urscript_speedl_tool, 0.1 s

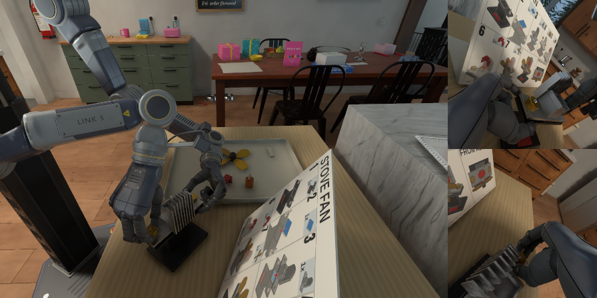R -148 385 288, 0 100 0, -33 0 -94, 14, tips 13 33 123, 24 62 125, 6 61 124, -10 40 61, -21 40 55. L -77 414 383, -60 17 -78, -79 0 61, 28, tips 16 -19 124, 16 -79 125, 7 -45 63, -10 -43 56, -22 -42 51. Base. Camera 497, 0 56 83, 100 1 0

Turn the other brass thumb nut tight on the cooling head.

speedl(in_tool([0.003, -0.006, -0.001, 0.00, 0.01, -0.07]), a=5) # right
rq_move(228) # right
set_thumb([-0.020, -0.091, 0.021]) # right
set_index([0.001, 0.051, 0.010]) # right
set_middle([0.002, 0.051, 0.011]) # right
set_ring([0.000, 0.000, 0.000]) # right
set_little([0.000, 0.000, 0.000]) # right
speedl(in_tool([0.000, 0.000, 0.000, 0.00, 0.00, 0.00]), a=5) # left
rq_move(219) # left
set_thumb([0.000, 0.000, 0.000]) # left
set_index([0.000, 0.000, 0.000]) # left
set_middle([0.000, 0.000, 0.000]) # left
set_ring([0.000, 0.000, 0.000]) # left
set_little([0.000, 0.000, 0.000]) # left
set_base([0.000, 0.000, 0.00])
